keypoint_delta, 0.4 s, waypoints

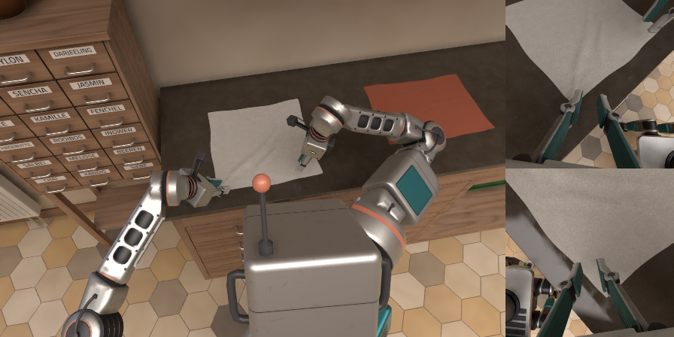R 132 885 604, -19 98 10, 30 -4 95, 26. L -124 864 509, 38 79 48, 74 5 -67, 27. Camera 942, -3 83 55, 100 3 0

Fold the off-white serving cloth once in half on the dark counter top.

R559526514482496507496500501 L489550532502488523493492512
